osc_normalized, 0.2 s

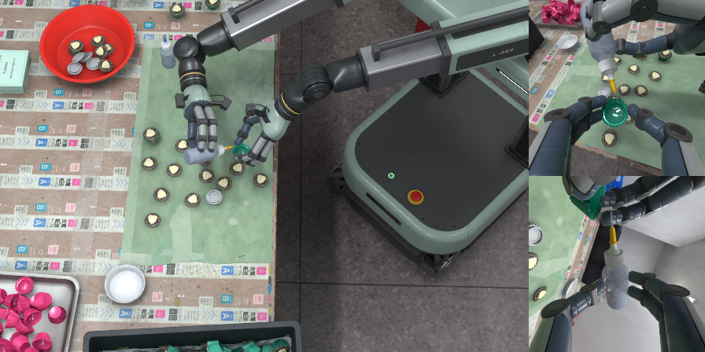R 760 -214 165, 58 81 -7, -29 28 91, 29, tips 0 -24 146, 12 23 146, -12 22 147. L 680 -176 119, 62 -26 -74, -53 -83 -15, 29, tips 0 22 145, 12 -22 146, -12 -25 147. Camera 1260 504 1755, -31 -32 -89, -72 69 0

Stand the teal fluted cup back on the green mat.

[-0.021, -0.029, 0.006, 0.106, 0.191, -0.030, 0.78, 0.000, 0.000, 0.000, 0.000, 0.000, 0.000, 0.000, 0.000, 0.000, 0.000, 0.000, 0.000, 0.000, 0.000, 0.000, 0.77, 0.000, 0.000, 0.000, 0.000, 0.000, 0.000, 0.000, 0.000, 0.000]
